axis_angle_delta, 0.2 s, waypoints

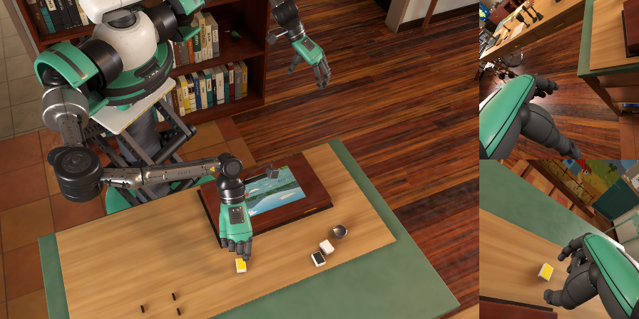R 602 -226 85, 2 -4 -100, 71 -70 4, 35, tips 15 12 125, 15 81 125, 6 43 75, -10 40 66, -21 39 59. L 449 342 148, 1 0 -100, -100 -1 -1, 96, tips 15 12 123, 21 -106 124, 4 -106 125, -13 -107 122, -28 -104 102. Base. Camera 883 -636 1075, -35 50 -79, 82 58 0

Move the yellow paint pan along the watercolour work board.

right position: 1.1 -2.0 -2.1; rotation: 0.61 0.36 -0.71 2.3; gripper: 3.5; thumb: 0.0 0.0 0.0; index: 0.0 0.0 0.0; middle: 0.0 0.0 -0.1; ring: 0.0 0.0 -0.1; little: 0.0 0.0 0.0
left position: 0.0 0.0 0.0
